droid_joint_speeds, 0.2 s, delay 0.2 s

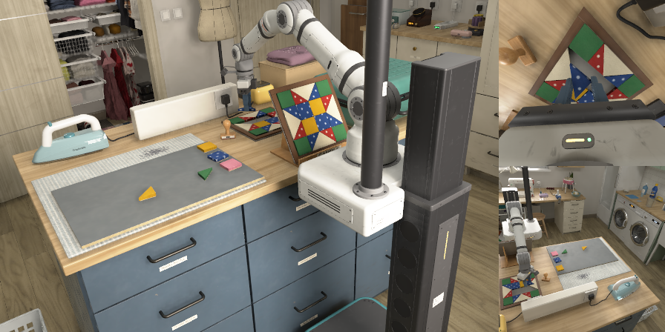R joints 2 55 67 0 59 -46, 743 -19 75, -1 0 -100, 70 -71 0, 35. Torso joints 593. Base. Camera -754 918 683, 76 -47 -45, -55 -83 -8

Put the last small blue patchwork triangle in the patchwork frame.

[-0.04, 0.15, -0.04, 0.02, -0.13, 0.00, 0.71, 0.000, 0.000, 0.000, 0.00]
